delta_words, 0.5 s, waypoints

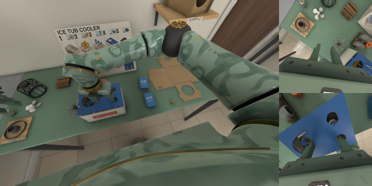R -169 399 204, -1 100 3, 100 1 -1, 73. L -461 307 128, -19 95 23, 76 0 64, 34. Base. Camera 518, 0 85 52, 100 0 0

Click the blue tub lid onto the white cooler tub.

R down 9 tipaway 0 close 10 L right 0
